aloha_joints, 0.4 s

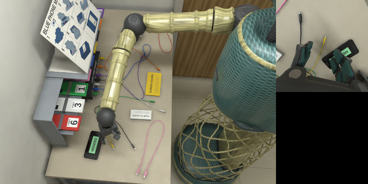R joints 83 8 76 86 -98 -75 -36, 701 195 75, 2 0 -100, 89 45 1, 66. Torso joints 813. Base. Camera 530 728 1396, 2 -52 -85, -100 -4 0
[1.445, 0.133, 1.326, 1.508, -1.702, -1.303, -0.628, 0.59, 0.813, 0.000, 0.000, 0.000]

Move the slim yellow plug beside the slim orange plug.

[1.425, 0.110, 1.314, 1.477, -1.715, -1.282, -0.668, 0.59, 0.813, 0.000, 0.000, 0.000]
